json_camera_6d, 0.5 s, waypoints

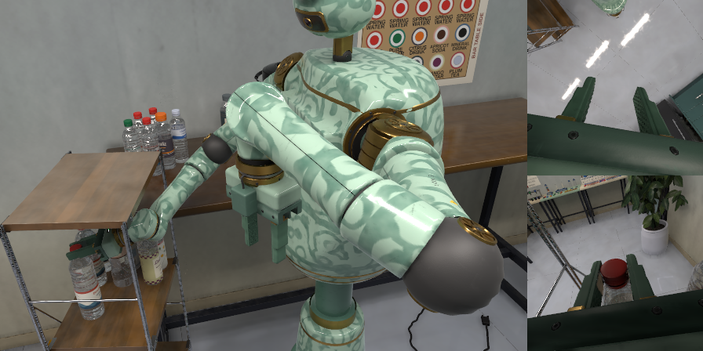R -493 195 1143, -95 32 -1, -17 -47 87, 30. L 2 106 671, 4 88 47, 68 32 -66, 50. Base. Camera 1839, -3 -88 -47
{"right": {"position": [-0.493, 0.195, 1.143], "rotation": [-0.272, -0.823, -0.499, -0.166, -0.471, 0.867], "gripper": 0.030}, "left": {"position": [0.002, 0.106, 0.671], "rotation": [0.734, -0.343, 0.586, 0.677, 0.319, -0.663], "gripper": 0.050}, "base": [0.000, 0.000, 0.000]}

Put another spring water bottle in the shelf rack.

{"right": {"position": [-0.531, 0.204, 1.145], "rotation": [-0.273, -0.823, -0.498, -0.167, -0.470, 0.867], "gripper": 0.020}, "left": {"position": [0.003, 0.106, 0.671], "rotation": [0.734, -0.346, 0.585, 0.678, 0.320, -0.662], "gripper": 0.050}, "base": [0.000, 0.000, 0.000]}
